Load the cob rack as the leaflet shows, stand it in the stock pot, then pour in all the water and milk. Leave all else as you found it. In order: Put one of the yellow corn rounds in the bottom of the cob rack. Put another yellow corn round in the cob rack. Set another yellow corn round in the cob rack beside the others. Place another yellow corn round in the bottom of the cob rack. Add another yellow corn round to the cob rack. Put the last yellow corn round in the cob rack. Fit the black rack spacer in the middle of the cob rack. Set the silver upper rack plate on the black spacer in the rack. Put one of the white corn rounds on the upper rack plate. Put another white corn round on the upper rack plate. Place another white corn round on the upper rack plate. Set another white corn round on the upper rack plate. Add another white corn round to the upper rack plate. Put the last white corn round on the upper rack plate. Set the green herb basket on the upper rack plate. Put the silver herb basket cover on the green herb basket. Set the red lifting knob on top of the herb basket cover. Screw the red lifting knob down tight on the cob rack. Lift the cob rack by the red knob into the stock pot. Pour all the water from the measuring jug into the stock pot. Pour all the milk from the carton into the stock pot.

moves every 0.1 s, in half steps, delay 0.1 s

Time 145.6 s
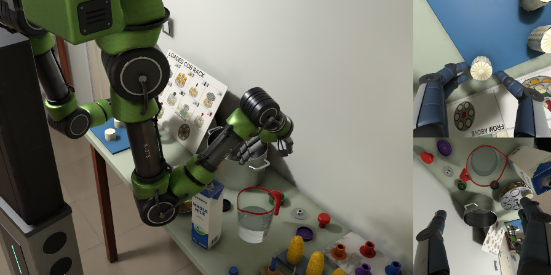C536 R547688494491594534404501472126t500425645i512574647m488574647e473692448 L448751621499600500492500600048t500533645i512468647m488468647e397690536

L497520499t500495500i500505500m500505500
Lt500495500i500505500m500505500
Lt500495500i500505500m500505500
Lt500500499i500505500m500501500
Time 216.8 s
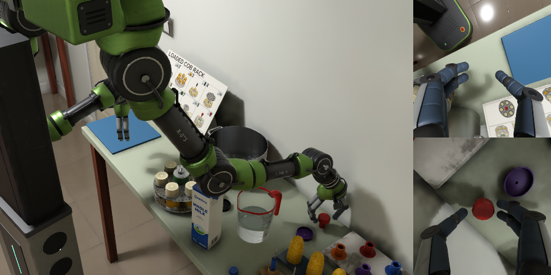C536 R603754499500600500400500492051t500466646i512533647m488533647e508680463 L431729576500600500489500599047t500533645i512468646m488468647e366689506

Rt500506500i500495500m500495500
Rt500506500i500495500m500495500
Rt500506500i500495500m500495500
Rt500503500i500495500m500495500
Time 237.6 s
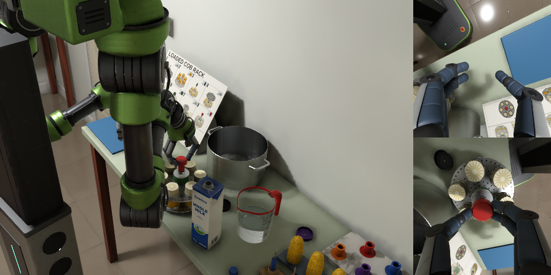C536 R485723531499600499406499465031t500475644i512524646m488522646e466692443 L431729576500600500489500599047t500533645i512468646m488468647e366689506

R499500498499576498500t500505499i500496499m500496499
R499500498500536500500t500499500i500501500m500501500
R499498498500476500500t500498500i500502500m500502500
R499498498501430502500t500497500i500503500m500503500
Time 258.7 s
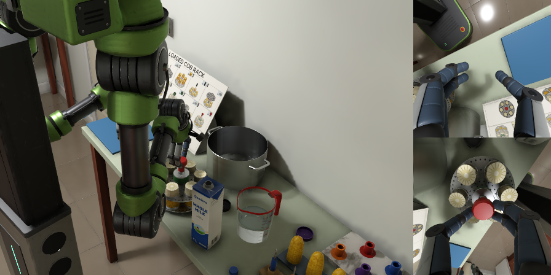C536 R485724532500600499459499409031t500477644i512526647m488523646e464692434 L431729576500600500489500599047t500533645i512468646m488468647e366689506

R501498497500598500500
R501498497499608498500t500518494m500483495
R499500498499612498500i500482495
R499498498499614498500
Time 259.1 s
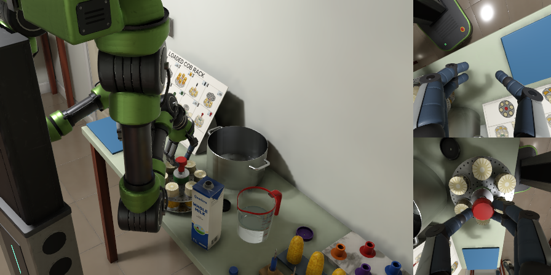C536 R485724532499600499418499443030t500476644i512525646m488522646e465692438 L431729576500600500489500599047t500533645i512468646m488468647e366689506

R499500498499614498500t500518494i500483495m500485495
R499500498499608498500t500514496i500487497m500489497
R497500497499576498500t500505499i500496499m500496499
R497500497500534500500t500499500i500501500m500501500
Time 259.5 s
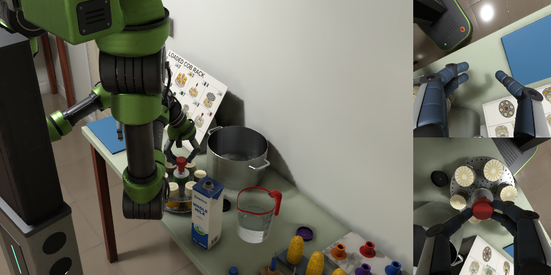C536 R485724532500600500400500505031t500475644i512525647m488522646e466692448 L431729576500600500489500599047t500533645i512468646m488468647e366689506

R497498499498476501500t500498500i500502500m500502500
R497498499499430503500t500498500i500504500m500504500
R497498499501400502500t500498500i500504500m500504500
R499498498503388501500
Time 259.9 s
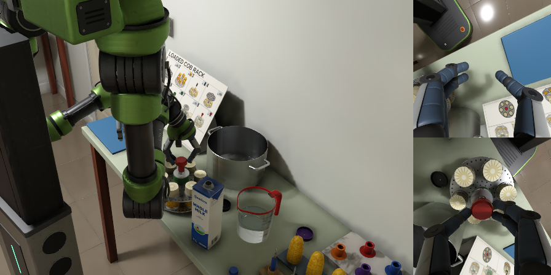C536 R485724532499600499400499490037t500472645i512528647m488525646e466692449 L431729576500600500489500599047t500533645i512468646m488468647e366689506

R499498498502388499500
R499498498502388499500t500503501i500495500m500496501
R499498498502388499500
R500500500503394501500t500504500i500495500m500496500
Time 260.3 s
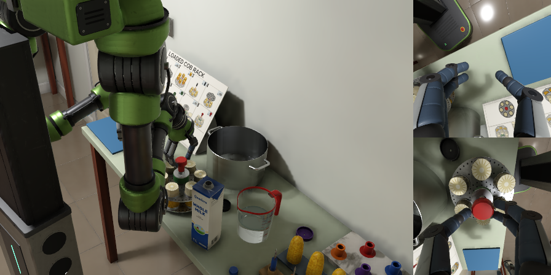C536 R485724532499600499428499431037t500472645i512528647m488525647e465692439 L431729576500600500489500599047t500533645i512468646m488468647e366689506

R500498500502426499500t500501500i500499500m500499500
R500500500502462499500t500508498i500493498m500493498
Rt500516495i500486496m500487496
R502500499500504500500t500518493i500484495m500484495
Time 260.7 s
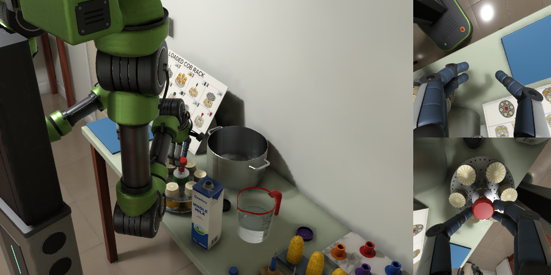C536 R485724532500600499461499408033t500476645i512527647m488524647e464692434 L431729576500600500489500599047t500533645i512468646m488468647e366689506

R502500499500536500500t500515494m500486495
R501500497500572500500t500514495m500485496
R501500497500600500500i500485496m500486496
R501500497499610498500
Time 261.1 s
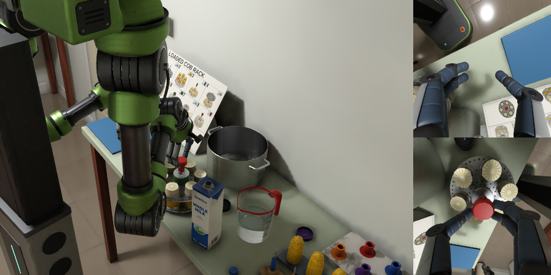C536 R485724532499600499441499420031t500476645i512526646m488522646e464692435 L431729576500600500489500599047t500533645i512468646m488468647e366689506

R501500497499612498500
R501500497499614498500
R499500498499614498500
R499500496499608498500t500512496i500490497m500490497
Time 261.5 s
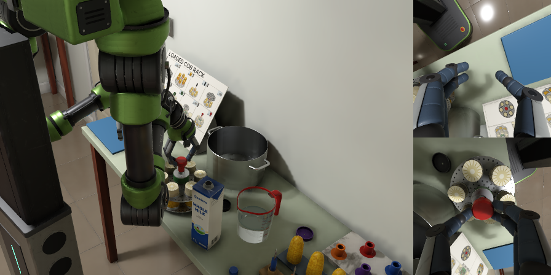C536 R485724532499600500404499473031t500476645i512525646m488522646e466692443 L431729576500600500489500599047t500533645i512468646m488468647e366689506

R499500496499576498500t500504499i500497499m500497499
R497500497500534500500t500499500i500501500m500501500
R497498499498476501500t500499500i500503500m500503500
R497498499498430501500t500498500i500504500m500504500
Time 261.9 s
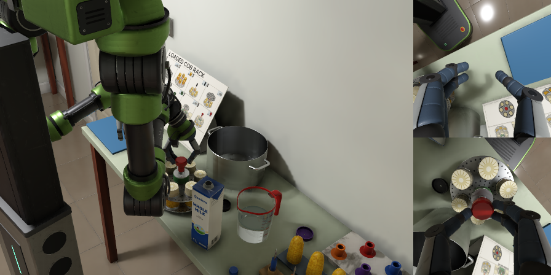C536 R485724532500600500401500513034t500473645i512526646m488523646e466692451 L431729576500600500489500599047t500533645i512468646m488468647e366689506

R497498499500400500500t500497500i500504500m500505500
R499498498503388501500i500502500
R499498498503388501500m500502500
R500498500503388501500t500503501i500496500m500496500
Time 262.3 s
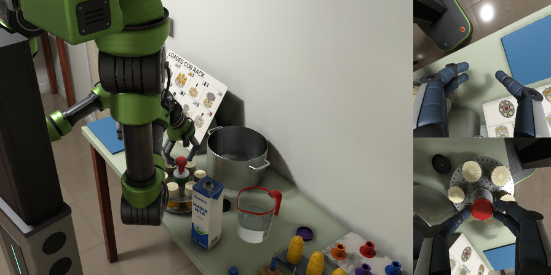C536 R485724532499600499409499458041t500470645i512530646m488528647e466692444 L431729576500600500489500599047t500533645i512468646m488468647e366689506

R500498500502388499500m500495500
R500498500502394499500t500504500i500496500m500495500
R500498500502426499500t500502500i500500501m500499500
R501500497502462499500t500505498i500495499m500496499
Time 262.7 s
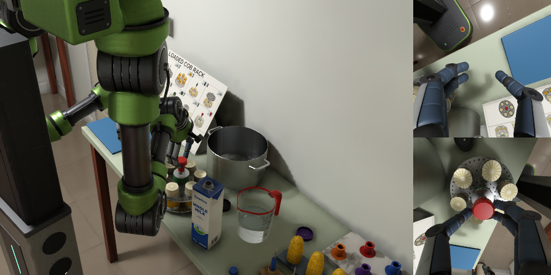C536 R485724532500600499452499412035t500474645i512528647m488524647e464692436 L431729576500600500489500599047t500533645i512468646m488468647e366689506

R501500497t500513496i500489497m500490497
R501500497500504500500t500519493i500483495m500484495
R501500497500536500500
R501500497500572500500t500518494i500483496m500483495
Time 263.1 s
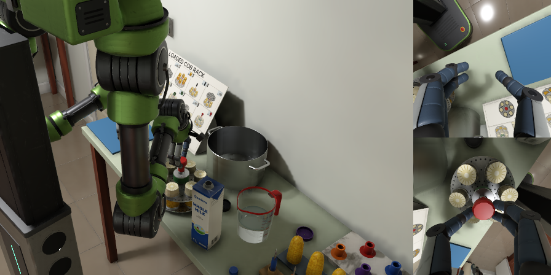C536 R485724532500600499460499408031t500477644i512527646m488524646e464692434 L431729576500600500489500599047t500533645i512468646m488468647e366689506

R501500497500600500500t500517494m500484495
R501500497499610498500t500512497i500489498m500489497
R501500497499612498500i500489497
R499500498499612498500t500512496m500490497
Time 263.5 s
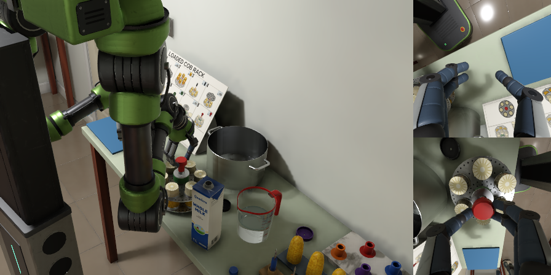C536 R485724532499600500418499443031t500476645i512526647m488523646e465692438 L431729576500600500489500599047t500533645i512468646m488468647e366689506

R499500498499614498500t500511497i500491498m500491498
R499500496499608498500
R497500499499576498500t500513496i500490497m500491497
R497500499498540501500t500514495i500489497m500489496
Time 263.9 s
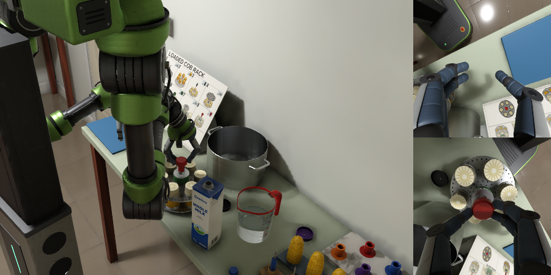C536 R486724532500600500400500504031t500476645i512526646m488523646e466692448 L431729576500600500489500599047t500533645i512468646m488468647e366689506

Rt500516495i500488497m500488496
hold
Ri500488497
Rt500513496i500491498m500491498
R495500497t500504499i500497499m500497499
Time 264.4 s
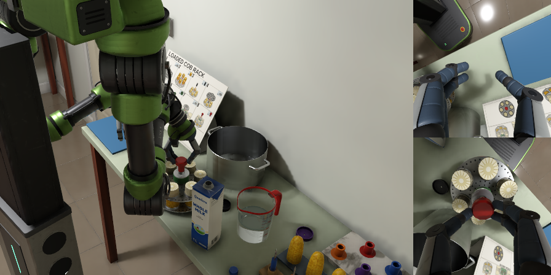C536 R486724532500600499401500515031t500476645i512526646m488522646e466692452 L431729576500600500489500599047t500533645i512468646m488468647e366689506

R494500495503494501500t500499500i500501500m500501500
R494498495503462501500t500498500i500502500m500502500
R496498495503426501500t500498500i500504500m500504500
R497498497500398500500t500497500i500504500m500504500
R499498498500390500500i500502500
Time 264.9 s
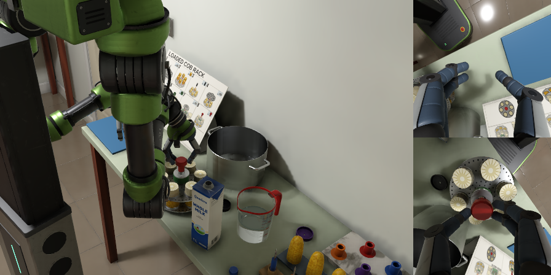C536 R485724531499600500400499498037t500472645i512528646m488524646e466692448 L431729576500600500489500599047t500533645i512468646m488468647e366689506

R500498500502388499500t500498500m500502500
R500498500502388499500t500503500i500496500m500496500
R499498498503388501500t500504500i500495500
R499500498502394499500
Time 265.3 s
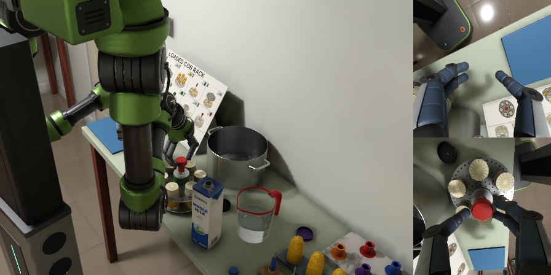C536 R485724531499600499422499437040t500470645i512529646m488527646e465692438 L431729576500600500489500599047t500533645i512468646m488468647e366689506

R499500498502426499500t500504500i500495500m500500501
Rt500504499i500497499m500497499
Rt500512496i500490497m500489497
R500500500503504501500t500518493i500485495m500484494
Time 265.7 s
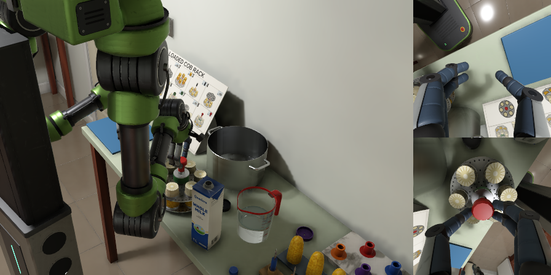C536 R485724531500600500460500408034t500474645i512526647m488524647e464691434 L431729576500600500489500599047t500533645i512468646m488468647e366689506

R500500500500536500500t500513496i500488497m500488497
R501500497500570500500t500513496i500488497m500488496
R501500497500598500500t500515495i500486496m500486496
R501500497500610500500t500513496i500488497m500488497
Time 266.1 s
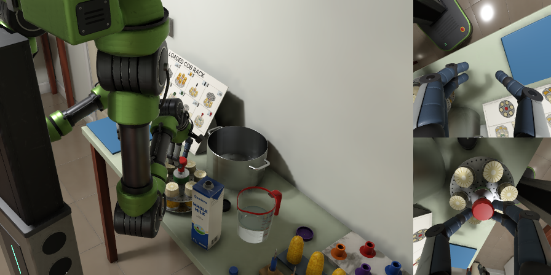C536 R485724531499600500446499416031t500475644i512525646m488523646e464692435 L431729576500600500489500599047t500533645i512468646m488468647e366689506

R499500498499612498500
R499500498499612498500i500489497
R499500498499612498500
R499500498500608500500t500511497i500491498m500491497
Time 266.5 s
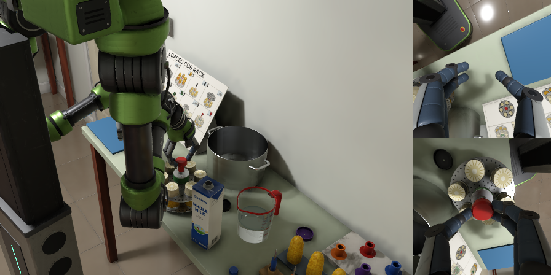C536 R485724531499600500406499465031t500475644i512525646m488522646e466692442 L431729576500600500489500599047t500533645i512468646m488468647e366689506

R499500498500578500500t500504499i500497499m500497499
R497498499500536500500t500499500i500501500m500501500
R497498499500476500500t500498500i500502500m500502500
R497498499500428500500t500497500i500503500m500503500
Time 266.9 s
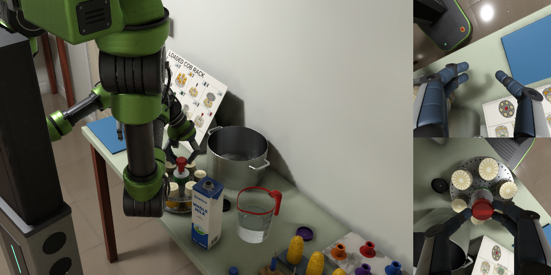C536 R485724531500600500401500514033t500474645i512525646m488523646e466692451 L431729576500600500489500599047t500533645i512468646m488468647e366689506

R499498496500398500500t500497500i500504500m500504500
R499498496500388500500i500503500
R499498498502388499500m500504500
R500498500502388499500t500503501i500496500m500496500
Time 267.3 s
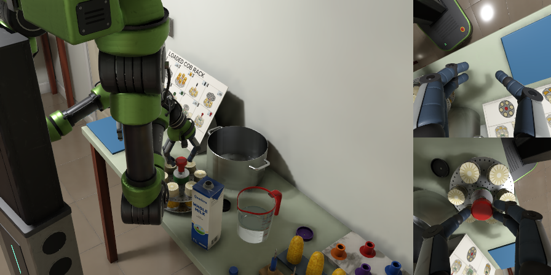C536 R485724531499600499406499466041t500470645i512529646m488527646e466692443 L431729576500600500489500599047t500533645i512468646m488468647e366689506

R500498500502388499500
R500498500502394499500t500504500
R500498500504426499500t500505500i500496500m500501500
R500500500t500506498i500496499m500496499
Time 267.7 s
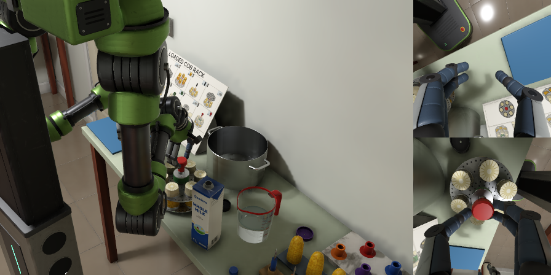C536 R485724531499600499447499416036t500473645i512527646m488524646e464692435 L431729576500600500489500599047t500533645i512468646m488468647e366689506

Rt500513496i500489497m500489497
R499502498500506500500t500520492i500482494m500481494
R501500497498536501500t500516495i500485496m500485496
R501500497498570501500t500516495i500485496
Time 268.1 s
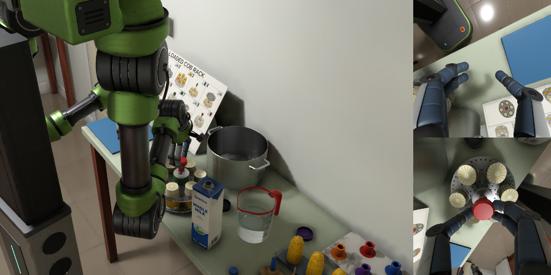C536 R485724532500600500460500408031t500476644i512526646m488524646e464691433 L431729576500600500489500599047t500533645i512468646m488468647e366689506

R501500497500598500500t500515495
R499500498500610500500
R499500498500612500500t500517494
R499500498500612500500
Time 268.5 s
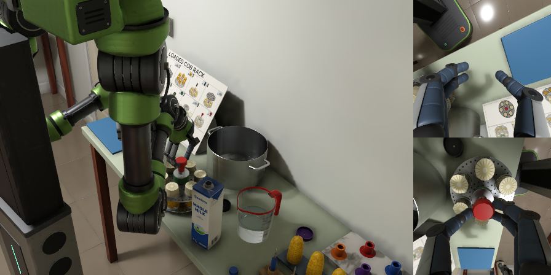C536 R485724532499600500423499437031t500476644i512525646m488523646e465692438 L431729576500600500489500599047t500533645i512468646m488468647e366689506

R499500496499612498500
R497500497497608499500t500512496i500490497m500490497
R497500497498578501500t500504499i500496499m500496499
R497500499498536501500t500499500i500501500m500501500
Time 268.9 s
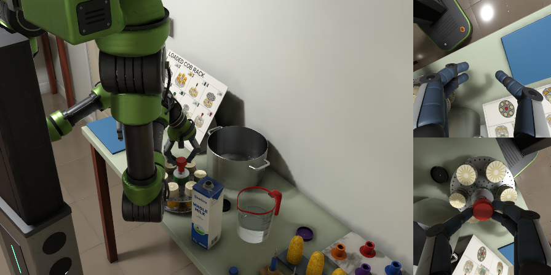C536 R486724531500600500400500497031t500476644i512525646m488523646e466692448 L431729576500600500489500599047t500533645i512468646m488468647e366689506

R497498499500476500500t500499500i500503500m500503500
R497498499500428500500t500498500i500504500m500504500
R497498499500398500500t500497500i500504500m500504500
R499498498502388499500i500502500
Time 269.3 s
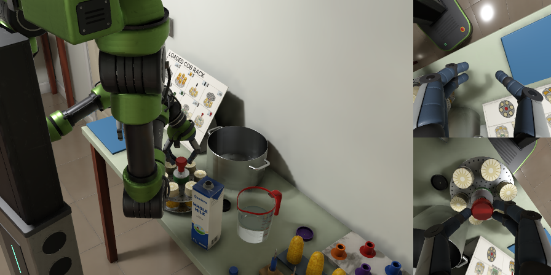C536 R485724531500600500400500498037t500472645i512527646m488525646e466692448 L431729576500600500489500599047t500533645i512468646m488468647e366689506

R499498498503388501500
R499498498503388501500t500503501i500497501m500496501
R500498500502388499500i500496501
R500500500502394499500t500504500i500496500m500495500
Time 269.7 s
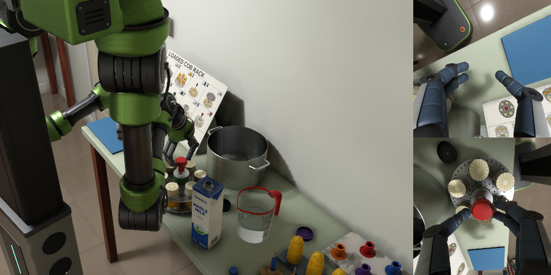C536 R485724531499600499422499437040t500471645i512529646m488527646e465692438 L431729576500600500489500599047t500533645i512468646m488468647e366689506

R500500500504426499500t500504500i500495500
Rt500508498i500494498m500493498
Rt500515495i500487496m500487496
R501500497500506500500t500518493i500484495m500483495
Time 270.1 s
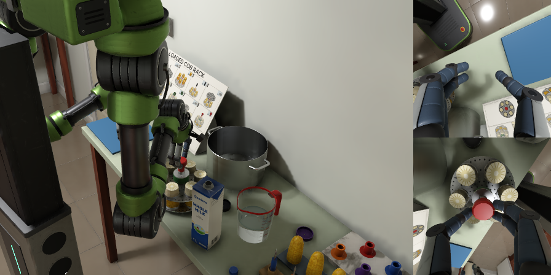C536 R485724532500600500461500408033t500475645i512527647m488524647e464691434 L431729576500600500489500599047t500533645i512468646m488468647e366689506

R501500497498536501500t500516494i500485496m500485495
R501500497498570501500t500514495i500486496m500486496
R501500497500598500500i500487497m500487496
R501500497499610498500t500513495
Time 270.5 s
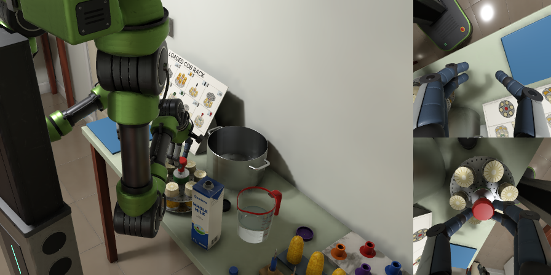C536 R485724532499600500447499415031t500476645i512525646m488523647e464692435 L431729576500600500489500599047t500533645i512468646m488468647e366689506

R501500497499614498500m500488496
R499500498499614498500
R499498498500614500500t500513496i500489497m500489497
R499498498500606500500t500511497i500491497m500491497
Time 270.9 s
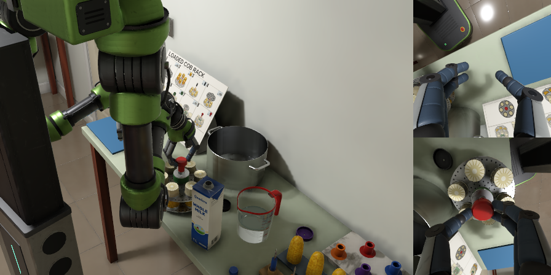C536 R485725532499600500406499465031t500475644i512525646m488523646e466692442 L431729576500600500489500599047t500533645i512468646m488468647e366689506

R499498498500576500500t500513496i500490497m500490497
Rt500515496i500489497m500489497
Rt500517494i500487496m500487496
Rt500518494i500486496m500486496
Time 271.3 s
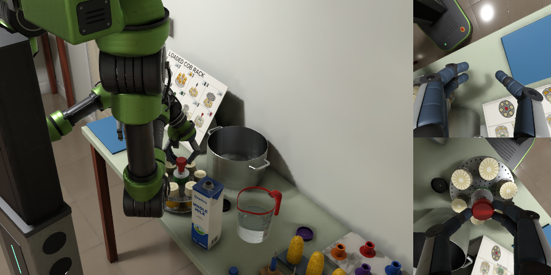C536 R486725531499600501401499514031t500475644i512525646m488522646e466692450 L431729576500600500489500599047t500533645i512468646m488468647e366689506

hold
Rt500514496i500490497m500489497
R497498497497502499500t500505499i500497499m500496499
R497496497497498499500t500499500i500501500m500501500
R497496497499466498500t500498500i500502500m500502500
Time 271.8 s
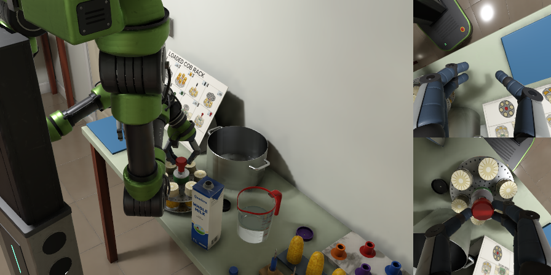C536 R485724531500600500401500514032t500474645i512525646m488523646e466692451 L431729576500600500489500599047t500533645i512468646m488468647e366689506

R499496496500430500500t500497500i500503500m500503500
R499496496501400502500t500497500i500504500m500504500
R499498498501390502500i500503500
R499498498502388499500m500504500
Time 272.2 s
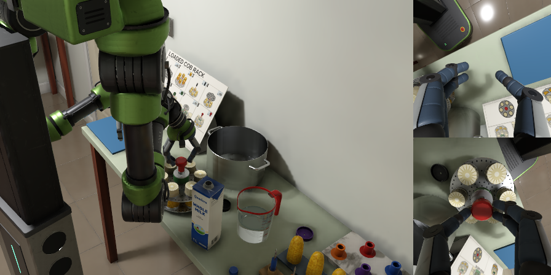C536 R485724531499600499403499474040t500471645i512529646m488526647e466692446 L431729576500600500489500599047t500533645i512468646m488468647e366689506

R500500500502388499500t500503500i500496500m500496500
R499498498502388499500
R500498500502394499500t500504500i500496500
R499498498502426499500t500504500i500496500m500497500
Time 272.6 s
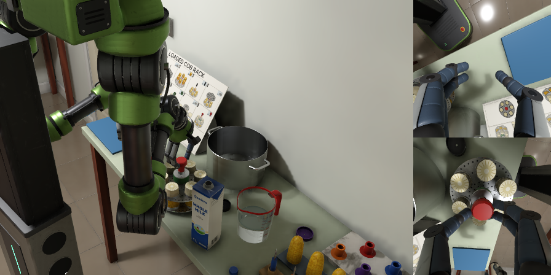C536 R485724531500600499440499420036t500473645i512526646m488524647e465692437 L431729576500600500489500599047t500533645i512468646m488468647e366689506

Rt500502500i500498500
R501500497t500510497i500490498m500490497
R501502497500506500500t500519493i500484495m500484494
R501502497500536500500t500520493i500483495m500483494
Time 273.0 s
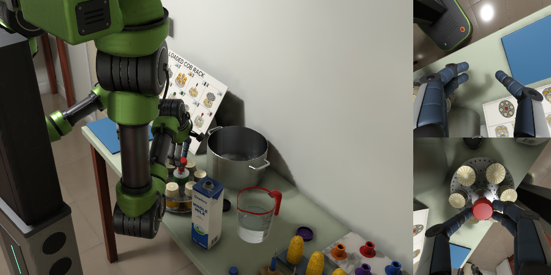C536 R485724531500600499460500408032t500475645i512525647m488523647e464691434 L431729576500600500489500599047t500533645i512468646m488468647e366689506

R501500497500570500500i500483495m500483495
R501500497500598500500i500484495
R501500497500610500500t500518494
R501500497499614498500i500485496m500484495
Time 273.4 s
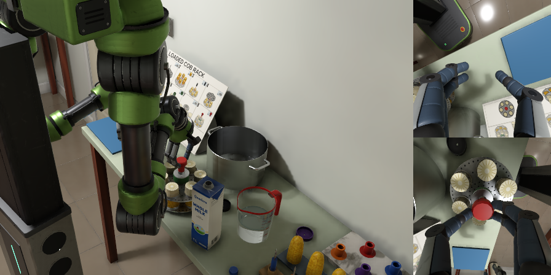C536 R485724531499600499428499431031t500476644i512524646m488523646e465692436 L431729576500600500489500599047t500533645i512468646m488468647e366689506

R499500498499614498500t500517494
R499500498499614498500m500485495
R497500499501608497500t500513496i500489497m500488497
R500500500499580498500t500504499i500496499m500496499
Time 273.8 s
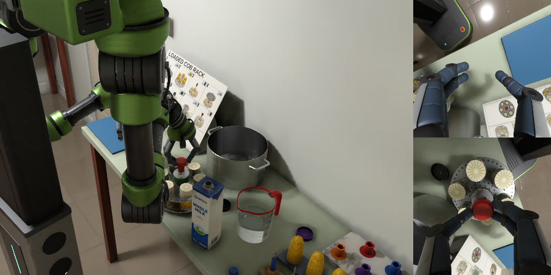C536 R485724531500600499401500489031t500475644i512524646m488523646e466692445 L431729576500600500489500599047t500533645i512468646m488468647e366689506

R500500500500538500500t500499500i500501500m500501500
R500500500500480500500t500498500i500502500m500502500
R499498498500430500500t500497500i500503500m500503500
R497498497500400500500t500497500i500503500m500504500
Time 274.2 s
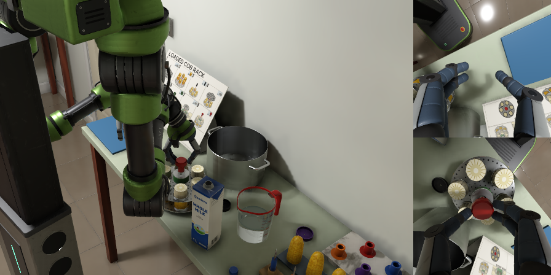C536 R485724531500600499400500505036t500473645i512527647m488524647e466692450 L431729576500600500489500599047t500533645i512468646m488468647e366689506

R499498496500390500500
R499498498501388502500i500502500m500504500
R500498500503388501500t500503501i500496500m500495500
R498498501503388501500i500495500m500495500
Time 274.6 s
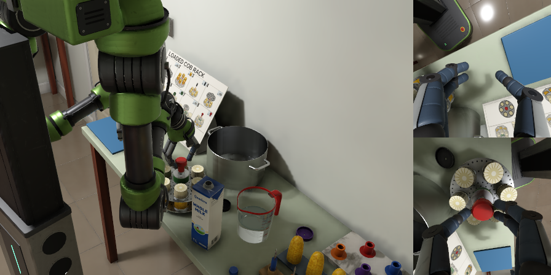C536 R485724531499600498417499445041t500471645i512529647m488528647e465692441 L431729576500600500489500599047t500533645i512468646m488468647e366689506

R497500499502394499500t500504501i500495500m500495500
R499498498502426499500t500502500i500499500m500499500
Rt500505499i500495499m500495499
R502500499t500513496i500488497m500489497
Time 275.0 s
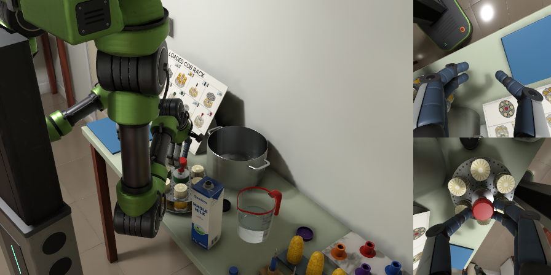C536 R485724531500600499458499409035t500474646i512527647m488525647e464692434 L431729576500600500489500599047t500533645i512468646m488468647e366689506

R502502499500504500500t500519493i500483495m500484495
R502500499500528500500t500516494i500485495m500485495
R501500497500556500500i500484495m500484495
R501500497500578500500i500485496
